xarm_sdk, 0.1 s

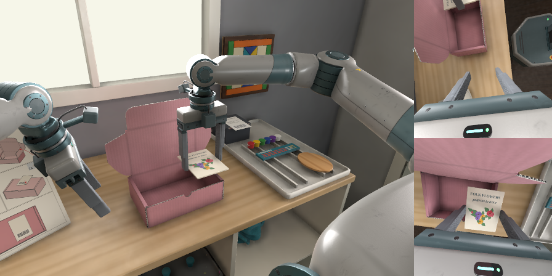R 610 -16 115, 0 -1 -100, 2 -100 1, 99. L 549 278 137, 13 -33 -94, -99 -4 -12, 75. Base. Camera 13 301 534, 78 -43 -46, -48 -88 1
right.set_servo_cartesian([610.1, -16.0, 114.6, 179.6, 0.2, 1.0])
right.set_gripper_position(658)
left.set_servo_cartesian([549.3, 277.9, 136.5, -172.5, -19.2, -90.0])
left.set_gripper_position(499)
base.move(0.0, 0.0, 0.0)

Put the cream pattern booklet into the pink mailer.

right.set_servo_cartesian([615.4, 49.2, 112.5, 179.9, -0.1, 1.1])
right.set_gripper_position(618)
left.set_servo_cartesian([549.3, 277.6, 136.7, -172.5, -19.2, -90.0])
base.move(0.1, -0.2, 0.0)
